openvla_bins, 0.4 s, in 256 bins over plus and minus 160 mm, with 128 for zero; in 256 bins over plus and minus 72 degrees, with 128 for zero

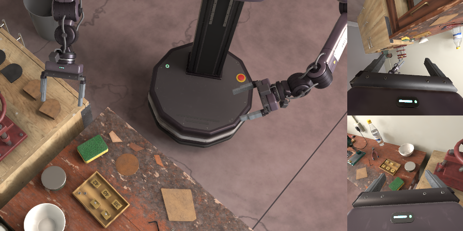R -357 -50 1667, -12 97 20, -99 -13 7, 110. L 228 -38 1799, -93 31 18, 14 78 -61, 110. Camera 2556, 7 -40 -92

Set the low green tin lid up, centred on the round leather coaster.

116 184 108 136 130 137 255 128 129 128 49 153 143 255
